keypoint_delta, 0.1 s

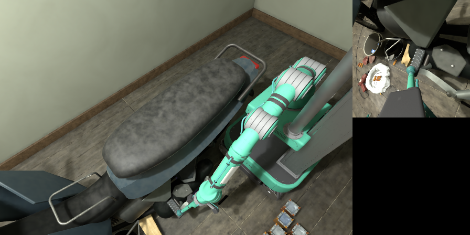R -60 1235 170, -52 84 -18, 26 36 90, 40. Camera 1538, -5 84 54, 100 6 0

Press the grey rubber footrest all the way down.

R501504501501499501501499501
